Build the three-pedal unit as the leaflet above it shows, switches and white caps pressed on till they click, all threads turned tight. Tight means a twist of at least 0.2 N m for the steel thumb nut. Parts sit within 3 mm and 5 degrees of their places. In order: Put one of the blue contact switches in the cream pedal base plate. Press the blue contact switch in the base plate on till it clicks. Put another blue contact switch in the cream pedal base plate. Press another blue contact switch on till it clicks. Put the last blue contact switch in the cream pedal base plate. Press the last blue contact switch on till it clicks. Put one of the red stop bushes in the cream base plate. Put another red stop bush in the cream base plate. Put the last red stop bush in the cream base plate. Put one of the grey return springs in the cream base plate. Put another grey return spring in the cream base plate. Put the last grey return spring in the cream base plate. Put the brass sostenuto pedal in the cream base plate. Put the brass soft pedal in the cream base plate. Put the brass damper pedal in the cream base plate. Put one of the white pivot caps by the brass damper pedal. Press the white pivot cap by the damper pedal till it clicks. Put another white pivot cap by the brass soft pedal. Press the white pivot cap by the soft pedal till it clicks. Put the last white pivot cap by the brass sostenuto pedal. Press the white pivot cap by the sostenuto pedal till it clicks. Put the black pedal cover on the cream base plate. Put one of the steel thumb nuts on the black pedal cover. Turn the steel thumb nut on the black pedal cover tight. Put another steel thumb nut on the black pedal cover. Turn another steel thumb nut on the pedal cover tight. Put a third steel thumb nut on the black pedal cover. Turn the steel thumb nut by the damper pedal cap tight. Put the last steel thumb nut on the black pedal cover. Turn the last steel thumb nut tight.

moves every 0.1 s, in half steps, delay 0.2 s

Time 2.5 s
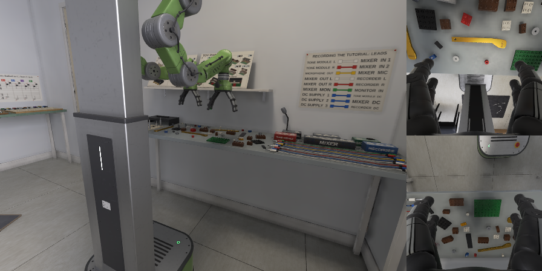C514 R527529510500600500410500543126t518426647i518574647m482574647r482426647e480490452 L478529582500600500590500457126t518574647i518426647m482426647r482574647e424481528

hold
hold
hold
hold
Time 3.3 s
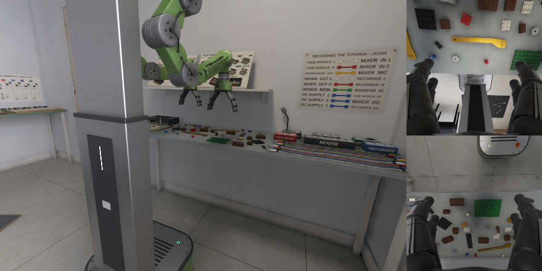C514 R527529509500600500410500543126t518426647i518574647m482574647r482426647e480490452 L478529581500600500590500457126t518574647i518426647m482426647r482574647e424481528

R499548498e501546502 L499548498e501546502
R498554501e500550500 L500554500e500548500
R498552501e500550500 L498550501e500548500
R497546499e500548500 L497546499e500546500
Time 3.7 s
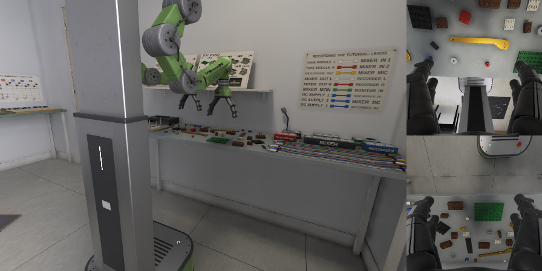C514 R527538509500600500410500543126t518426647i518574647m482574647r482426647e480497452 L478538581500600500590500457126t518574647i518426647m482426647r482574647e424489528

R498542497e500546500 L496542498e500546500
R498542497e501546502 L498544497e500546500
R499542498e501544502 L499542498e501544502
R500540500e501542502 L499540498e501542502
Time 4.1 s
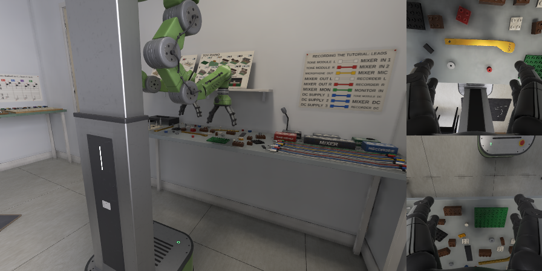C514 R527549509500600500410500543126t518426647i518574647m482574647r482426647e479507452 L478549581500600500590500457126t518574647i518426647m482426647r482574647e424499528

R497532499e501538502 L499532498e501538502
R497520499e501526502 L497520499e501528502
L497504499
hold
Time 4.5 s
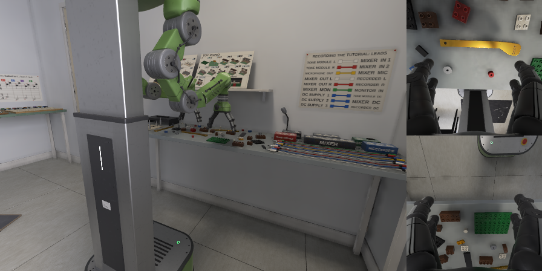C514 R527557509500600500410500543126t518426647i518574647m482574647r482426647e480517452 L478557581500600500590500457126t518574647i518426647m482426647r482574647e424508528

hold
hold
hold
R526490506503506498500 L496500501502496499500t500495500i500505500m500505500r500495500
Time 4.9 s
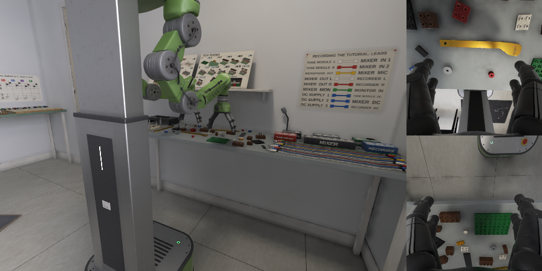C514 R527557509500600500410500543126t518426647i518574647m482574647r482426647e480518452 L478557581500600500590500457126t518574647i518426647m482426647r482574647e424510528

R552482513507512496500 L488500501503488498500t500489500i500511500m500511500r500489500
R566478511505514494500 L478502503506478498500t500488500i500512500m500512500r500488500
R568478504505516494500 L468504507511468498500t500490500i500511500m500511500r500489500
R575476497507518493500 L458506509512454497500t500493500i500511500m500511500r500489500
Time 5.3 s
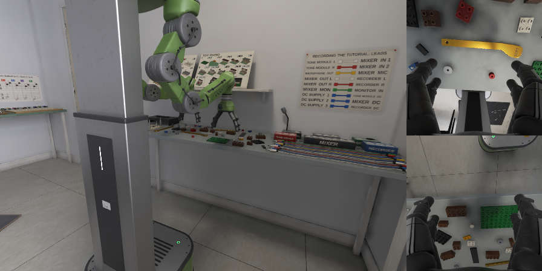C514 R534555511502600503412500548126t518426647i518574647m482574647r482426647e482518455 L477557581501600502593500462116t518566647i518434647m482434647r482566647e423510527

R580476489506520491500 L449506510515444497500t500495500i500511500m500511500r500489500
R581476481506522491500 L443506509519438499500t500495500i500511500m500511500r500489500
R584476474506522491500 L442508508519436504500t500494500i500511500m500511500r500489500
R589476464506524491500 L442508508519434506500t500493500i500511500m500511500r500489500
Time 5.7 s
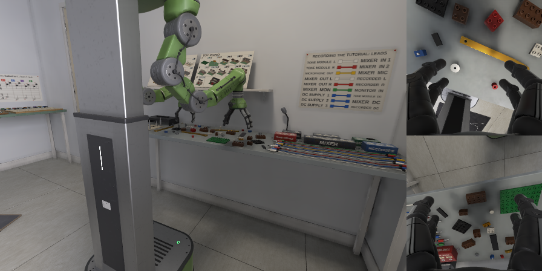C514 R551550510507600506420502560126t518426647i518574647m482574647r482426647e490517461 L467558584501599512600500497093t518556647i518447647m482447647r482553647e417516523

R591476455503524491500 L443510509519434506500t500492500i500511500m500511500r500489500
R591476445503526491500e542482501 L445510508518434509500t500491500i500512500m500512500r500488500e493510493
R587474436503526491500 L447508507515434512500t500491500i500512500m500512500r500488500e502508499
R575478422502528492500 L448508506515434514500t500491500i500512500m500512500r500488500e507502507
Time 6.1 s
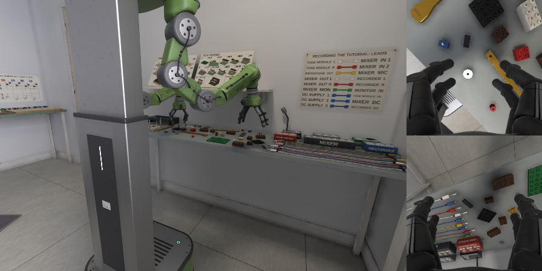C514 R571546501514599508432504573126t518426647i518574647m482574647r482426647e499516463 L455560587489597524589500545071t518548647i518460647m482460647r482540647e412520518

R560486411501528494500 L448510506513434515500t500490500i500513500m500513500r500487500e512498514
R545492402499528496500 L448508506512434518500t500488500i500506500m500506500r500494500e515490522
R530498395499528498500 L450508508510434518500t500488500i500506500m500506500r500494500e520484530
R522498393499528498500 L452508508508434519500t500487500i500504500m500504500r500496500
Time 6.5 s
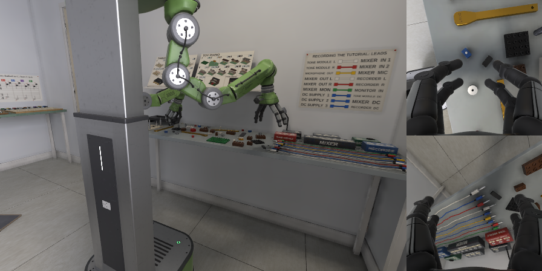C514 R587542484519598506449504586126t518426647i518574647m482574647r482426647e507513460 L444562588467592522557500582045t518536647i518475647m482475647r482525647e412521518

R515498391499528498500 L453510510505436518500t500496499i500508498m500508498r500492498
R509498392499528498500 L460510508504444517500t500488495i500521492m500521492r500479492
R505498393499528498500 L468510507502454513500t500497499i500503499m500503499r500497499
R497498393497528499500 L478514503500470510500t500489498i500510497m500510497r500490497
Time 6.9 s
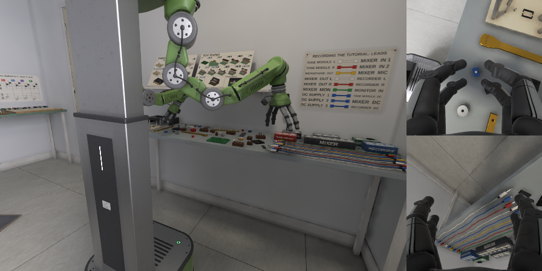C514 R591542460520598502468504595126t518426647i518574647m482574647r482426647e509513454 L433564590448585507513500599026t518523646i518482646m482482646r482518646e416517525

R493498394498528501500 L486520500499484506500t500503503i500489504m500489504r500511504
R489498399500526500500 L493520500t500503502
R484498402500524500500 L497516499
R480498407497524499500 L497510499
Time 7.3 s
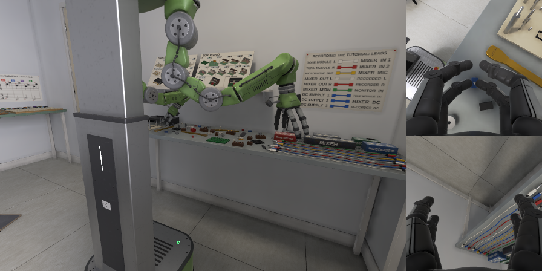C514 R591542438520598498488504599126t518426647i518574647m482574647r482426647e509513448 L429568591442581495492500600014t518517646i518487645m482487645r482513645e419514532

R476498412497524499500
R474500419498522501500
R473500424498520501500
R474498430500520500500
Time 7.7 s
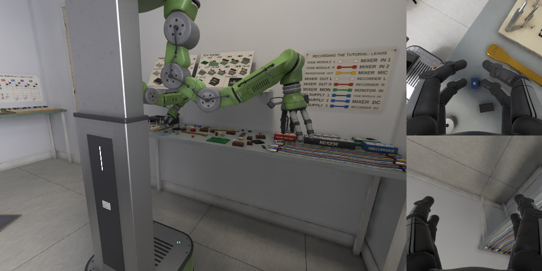C514 R587542418520598494505505600126t518426647i518574647m482574647r482426647e508514443 L429570591442582496493500600024t518520647i518480647m482480647r482520647e419516532

R473498436500518500500
R473498443498516501500
R476498454498514501500
R485498474
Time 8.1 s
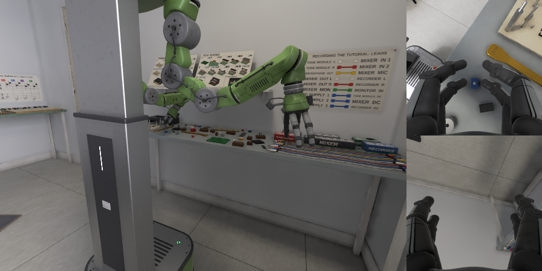C514 R581542403519598492519504598126t518426647i518574647m482574647r482426647e507514438 L429570591442582496493500600024t518520647i518480647m482480647r482520647e418516532

R493498490
hold
hold
hold
hold
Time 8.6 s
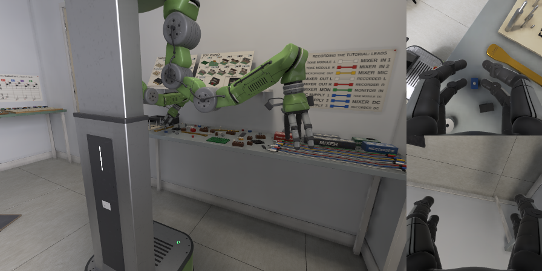C514 R579542399518598491524505597126t518426647i518574647m482574647r482426647e506513437 L429570591442582496493500600024t518520647i518480647m482480647r482520647e419516532

L496498498
R496498498
L496498498
hold
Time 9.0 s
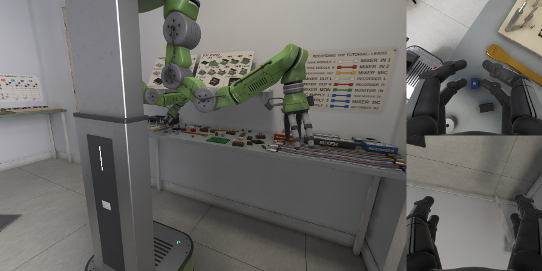C514 R579542399518598491524505597126t518426647i518574647m482574647r482426647e506513437 L429570591442582496493500600024t518520647i518480647m482480647r482520647e418516532

R497498499
hold
L500504500
L503512501501498497500
L504522499
L500532500
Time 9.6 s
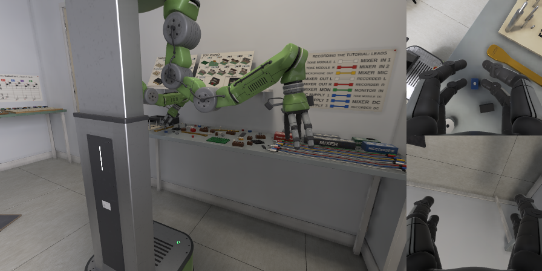C514 R579542399518598491524505597126t518426647i518574647m482574647r482426647e506513437 L429570591442582496493500600024t518520647i518480647m482480647r482520647e418516532

L498532501
L497524499
L499514498
hold
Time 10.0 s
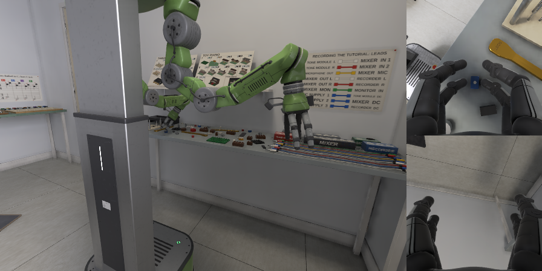C514 R579542399518598491524505597126t518426647i518574647m482574647r482426647e506513437 L430576591443582495492500600024t518520647i518480647m482480647r482520647e419517533

hold
hold
hold
Lt500494500i500505500m500505500r500495500
hold
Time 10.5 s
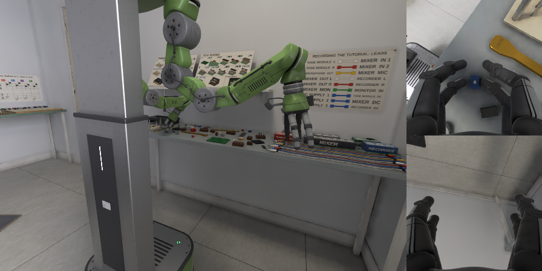C514 R579542398518598491524505597126t518426647i518574647m482574647r482426647e506513437 L430578591443582496492500600024t518520647i518480647m482480647r482520647e419518533

Lt500494500i500505500m500505500r500495500
Lt500497499i500504499m500504499r500496499
Lt500489496i500516494m500516494r500484494
Lt500482491i500525487m500526487r500474487
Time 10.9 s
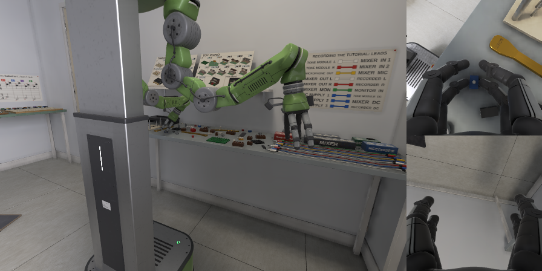C514 R579542399518598491524505597126t518426647i518574647m482574647r482426647e506513437 L430578591443582496492500600013t518514647i518485647m482485647r482515647e419518533

L497494499r500475487
L497484499t500507503i500492504m500500501r500500501
L497472499t500508503m500500501r500500501
L498462497i500491504
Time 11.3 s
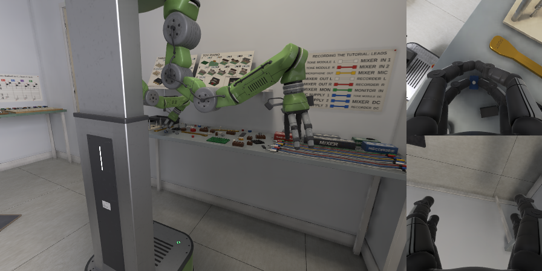C514 R579542399518598491524505597126t518426647i518574647m482574647r482426647e506513437 L430577591443582496492500600000t518506643i518495642m482487646r482513646e419518533

L498460497m500502500r500498500
L497466499
L497478499t500499500i500500501m500503499r500497499
L497490499t500499500i500501500
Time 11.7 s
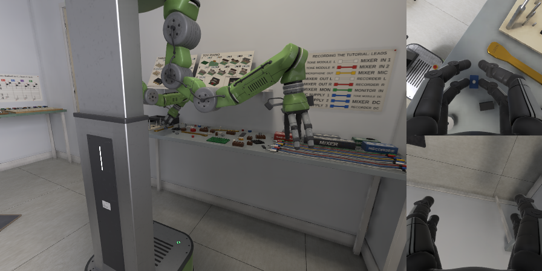C514 R579542398518598491524505597126t518426647i518574647m482574647r482426647e506513437 L430569591444583496492500600011t518514646i518487646m482485647r482515647e418516532

Li500501500m500504499r500496499
hold
Lm500504499r500496499
L497496499
L497488499r500495498
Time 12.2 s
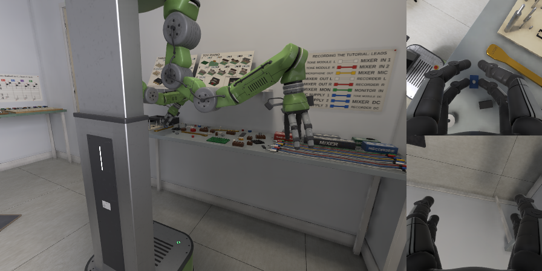C514 R579542399518598491524505597126t518426647i518574647m482574647r482426647e506513437 L430568591443582496492500600010t518513646i518487647m482485647r482515647e419515532

L497476499m500505498
L499462498
L499452498r500495498
L497448499m500505498
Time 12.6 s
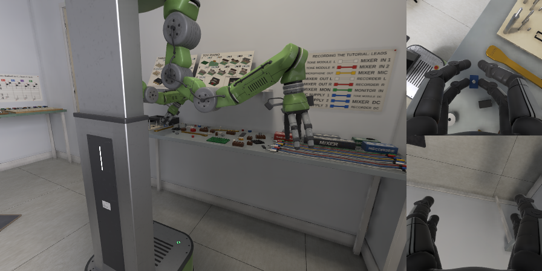C514 R579542399518598491524505597126t518426647i518574647m482574647r482426647e506513437 L430565591443582496492500600010t518513646i518487647m482485647r482514647e419513532

L497456499m500506498
L497468499r500494498
L497484499
hold
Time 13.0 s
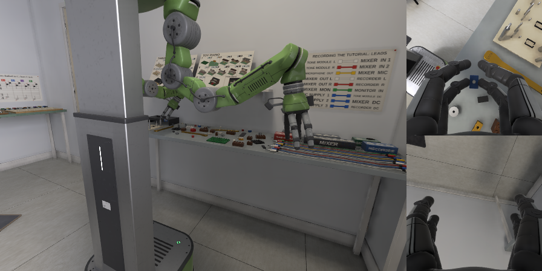C514 R579542398518598491524505597126t518426647i518574647m482574647r482426647e506513437 L430555591444583496492500600010t518513646i518487647m482486647r482514647e419504532

L497498499m500507497
hold
Lr500493497
hold
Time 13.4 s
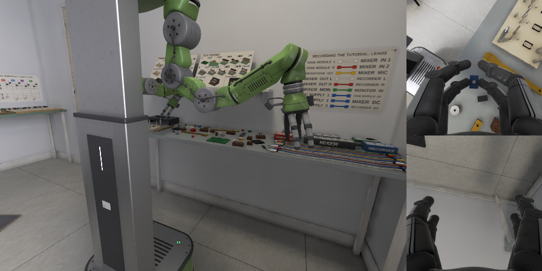C514 R579542399518598491524505597126t518426647i518574647m482574647r482426647e506513437 L430553591443582496492500600010t518513646i518487647m482486647r482514647e419502532

B499502500
Lm500507497 B498509500
B495520500
Lr500492497 B492532500
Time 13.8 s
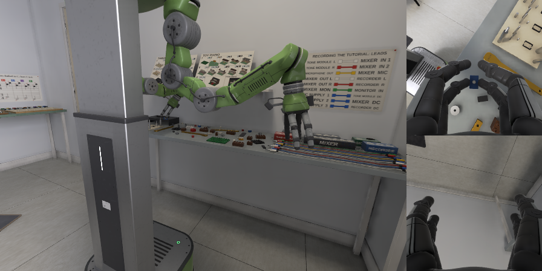C514 R578542399518598491524505597126t518426647i518574647m482574647r482426647e506513437 L430553591443582496492500600010t518513646i518487647m482486647r482514647e418502532

Lm500508498 B489542500
B488550500
B486557500
Lm500508497 B485562500
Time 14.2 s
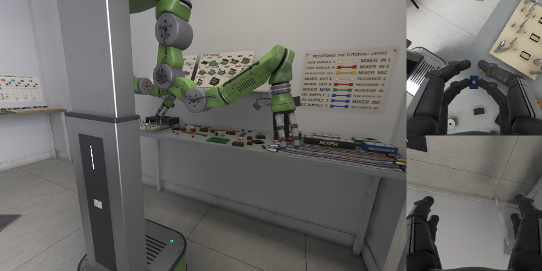C514 R566542401517598491524505597126t518426647i518574647m482574647r482426647e493513440 L418553593443582496492500600010t518513646i518487647m482486646r482514647e405502535

B484564500
Lm500509497 B484564500
Lr500491498 B484562500
L499498498 B485558500
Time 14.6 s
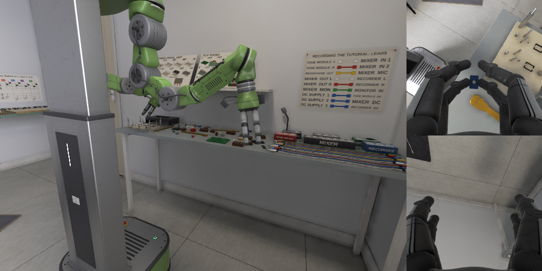C514 R540542407518598491524505597126t518426647i518574647m482574647r482426647e467513445 L391553599443582496492500600010t518513646i518487647m482486647r482514647e380502540

Lr500491497 B487553500
B489546500
Lm500509496 B491536500
R503502498500500500500 Lr500491496 B493526500
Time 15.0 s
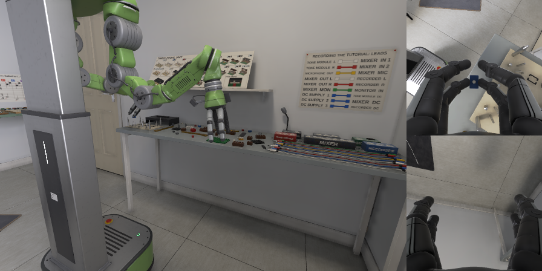C514 R514541412518598491524505597126t518426647i518574647m482574647r482426647e442513450 L365553604444582496492500600010t518513646i518487647m482486647r482514647e354502545

R505504497 B496514500
Lr500490496
Lm500510496
hold
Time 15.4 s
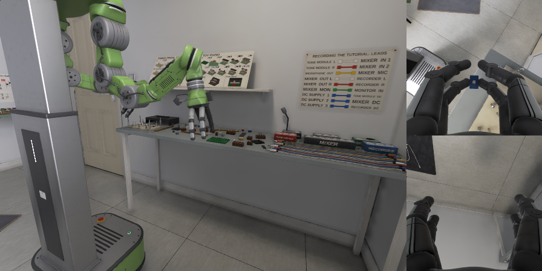C514 R501541415519598490524505597126t518426647i518574647m482574647r482426647e429514453 L353553607444583495492500600010t518513646i518487647m482486647r482514647e342502548

hold
hold
hold
hold
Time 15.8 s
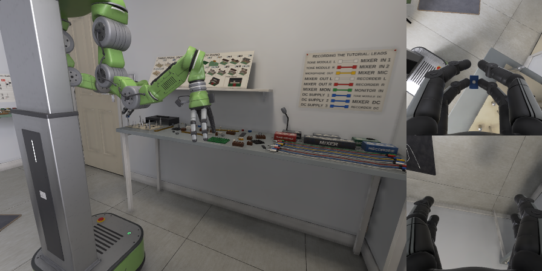C514 R503542414518598490524505597126t518426647i518574647m482574647r482426647e430514453 L355553606443582496492500600010t518513646i518487647m482486647r482514647e343502548

hold
Lm500511496r500489496
hold
hold
